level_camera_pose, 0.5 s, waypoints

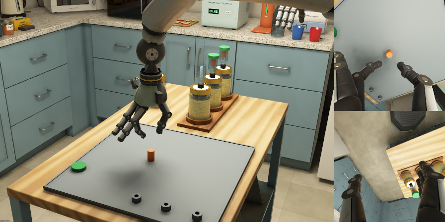R 470 283 1480, 0 100 0, -67 0 -74, 126, tips 0 -75 145, 23 74 147, 0 74 147, -23 74 147. L -39 508 1015, 0 100 0, 86 1 51, 34, tips 0 27 145, 23 -101 131, 0 -25 147, -23 -103 129. Base. Camera 615, 0 40 92, 100 -1 0
R617571620500600500433500426126t500500500i500500500m500500500r500500500 L490627504500600500586501551034t500500500i500500500m500500500r500500500 B500500500

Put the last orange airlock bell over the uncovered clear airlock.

L490638503500600500585500553035i500498498
